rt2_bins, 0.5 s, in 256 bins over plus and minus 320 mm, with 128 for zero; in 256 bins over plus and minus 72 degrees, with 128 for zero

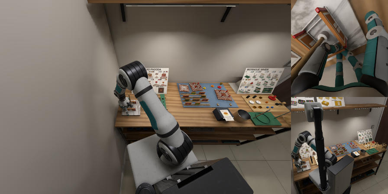R 582 159 924, 6 -8 -100, 35 94 -5, 4, tips 0 -9 146, 89 -29 145, 6 8 147, -6 8 146, -89 -29 145. Base. Camera 14 162 1761, 58 -22 -78, -35 -94 0

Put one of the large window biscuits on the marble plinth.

0 128 128 128 128 128 128 243 128 122 132 128 128 128 132 134 132 125 133 131 128 128 128 128 128 128
